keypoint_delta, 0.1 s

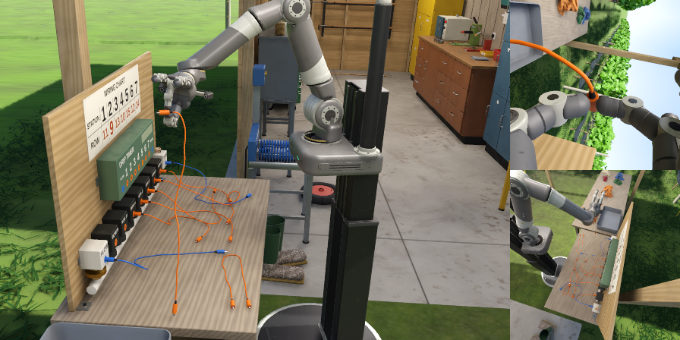R -239 396 1398, -14 21 -97, 7 -97 -22, 5, tips 0 -18 159, 30 96 176, 0 11 160, -30 96 176. Base. Camera 1005, 1 38 93, 100 -3 0

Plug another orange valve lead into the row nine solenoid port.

R500500501500495499500505502t500515489i500492503m500479487r500492503 B500500500
